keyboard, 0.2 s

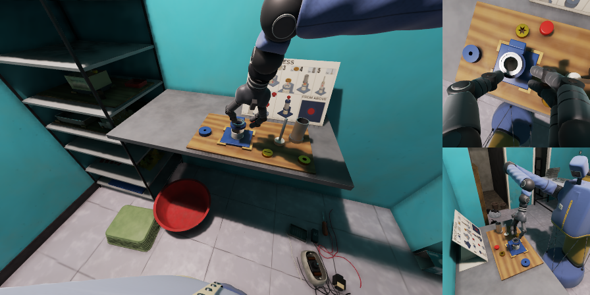R 87 343 535, -10 92 37, 99 11 -3, 49, tips 0 -36 176, 15 36 178, -15 35 178. Base. Camera 472, 0 67 74, 100 0 0

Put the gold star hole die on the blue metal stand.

> d2 r3 w49 k6 e10 j2 z2
